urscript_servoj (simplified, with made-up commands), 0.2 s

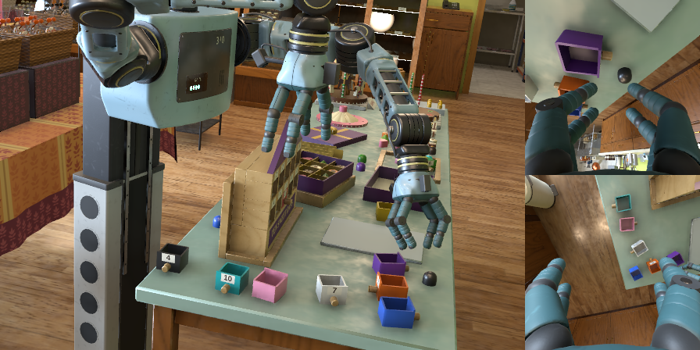R joints 138 50 -126 93 -61 92 124, 482 -280 315, 0 0 -100, 0 100 0, 112, tips 19 -66 131, 19 66 131, -19 66 131, -19 -66 131. L joints 96 13 -121 67 -74 37 95, 629 10 80, 34 -34 -88, 70 71 0, 36, tips 19 26 131, 19 -26 131, -19 -27 131, -19 27 131. Torso joints 739. Base. Camera 901 -1186 582, -44 84 -32, 87 49 9
right: servoj([2.4011, 0.8651, -2.1911, 1.6177, -1.0700, 1.6126, 2.1690])
right: rq_move(0)
right: set_thumb([0.019, -0.066, 0.131])
right: set_index([0.019, 0.066, 0.131])
right: set_middle([-0.019, 0.066, 0.131])
right: set_ring([-0.019, -0.066, 0.131])
left: servoj([1.6767, 0.2309, -2.1115, 1.1639, -1.2934, 0.6488, 1.6533])
left: rq_move(172)
left: set_thumb([0.019, 0.026, 0.131])
left: set_index([0.019, -0.026, 0.131])
left: set_middle([-0.019, -0.027, 0.131])
left: set_ring([-0.019, 0.027, 0.131])
set_torso([0.739])
set_base([0.000, 0.000, 0.0000])

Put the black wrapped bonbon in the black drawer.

left: servoj([1.6743, 0.1157, -2.1920, 1.0382, -1.3694, 0.5800, 1.9636])
left: set_thumb([0.019, 0.026, 0.132])
left: set_index([0.019, -0.026, 0.132])
set_base([0.000, 0.000, 0.0002])
